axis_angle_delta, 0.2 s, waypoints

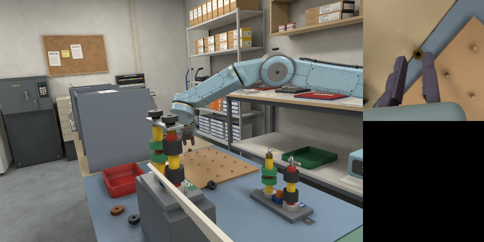R 540 -516 41, -32 -37 -87, -76 65 0, 23. Camera 981 324 344, -42 -88 -22, -89 45 -8

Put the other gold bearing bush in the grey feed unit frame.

position: -0.1 -0.4 -1.8; rotation: -0.52 -0.82 0.23 0.1
